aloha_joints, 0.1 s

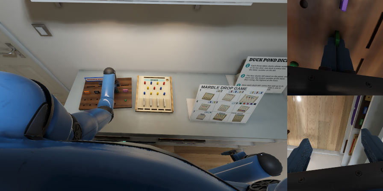R joints 55 -12 123 0 -112 0, 235 -438 127, 0 0 -100, 82 58 0, 94. L joints 22 21 68 0 -90 -92, 527 399 43, 0 0 -100, 94 34 0, 5. Torso joints 767. Base. Camera 94 20 876, 48 15 -87, 30 -95 0
[0.388, 0.375, 1.186, -0.004, -1.564, -1.607, 0.05, 0.963, -0.205, 2.152, 0.002, -1.948, -0.007, 1.00, 0.767, 0.000, 0.000, 0.000]

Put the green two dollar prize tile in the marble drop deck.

[0.388, 0.374, 1.198, -0.004, -1.576, -1.607, 0.00, 0.963, -0.205, 2.151, 0.002, -1.948, -0.007, 1.00, 0.767, 0.000, 0.000, 0.000]
